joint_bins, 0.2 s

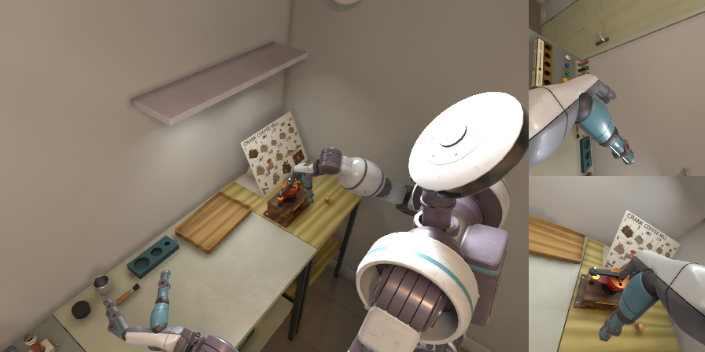R joints 34 41 -19 129 21 -101 53, 590 -280 995, 0 0 -100, 94 -34 0, 82, tips 22 -14 152, 22 121 155, 9 54 93. L joints 15 20 48 134 49 -66 97, 539 543 1252, 88 -47 11, -47 -80 36, 119, tips 21 14 152, 30 -130 154, 6 -130 154. Torso joints 530. Base. Camera 38 754 2001, 46 -63 -63, -79 -62 4

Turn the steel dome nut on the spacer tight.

130 126 126 126 127 128 128 185 128 128 128 127 131 127 128 128 128 128 128 128 128 128 128 128 255 128 128 128 128 128 128 128 128 128 128 128 128 128
